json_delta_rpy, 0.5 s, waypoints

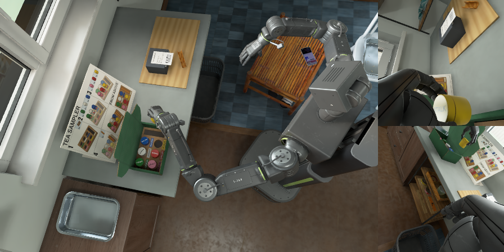R 452 -196 945, 0 0 -100, 45 89 0, 81, tips 13 -10 103, 18 89 104, 3 90 105, -11 90 102, -24 88 86. L 636 348 992, 29 34 -89, -83 56 -5, 35, tips 13 -16 104, 20 -64 105, 5 -63 105, -9 -36 47, -18 -35 42. Base. Camera 182 486 2095, 26 -17 -95, -78 -61 -10

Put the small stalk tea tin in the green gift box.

{"right": {"position": {"x": 0.5, "y": 0.2, "z": -0.2}, "rotation": {"roll": 0.3, "pitch": 0.0, "yaw": 0.0}, "thumb": {"thumb_x": -0.1, "thumb_y": 0.1, "thumb_z": 0.0}, "index": {"index_x": 0.0, "index_y": -0.1, "index_z": 0.0}, "middle": {"middle_x": 0.0, "middle_y": -0.1, "middle_z": 0.0}, "ring": {"ring_x": 0.0, "ring_y": -0.1, "ring_z": 0.0}, "little": {"little_x": 0.0, "little_y": -0.1, "little_z": 0.0}}, "left": {"position": {"x": 0.6, "y": 0.5, "z": -1.0}, "rotation": {"roll": 0.0, "pitch": 0.1, "yaw": 0.0}, "grip": 0.26, "thumb": {"thumb_x": 1.3, "thumb_y": -17.0, "thumb_z": -3.9}, "index": {"index_x": -1.3, "index_y": 10.2, "index_z": -1.8}, "middle": {"middle_x": 0.0, "middle_y": 7.9, "middle_z": -1.9}, "ring": {"ring_x": -0.2, "ring_y": -0.2, "ring_z": -0.3}, "little": {"little_x": 0.6, "little_y": 0.9, "little_z": 0.8}}, "base": {"forward": -8.3, "left": -5.2, "turn_left": 1.7}}
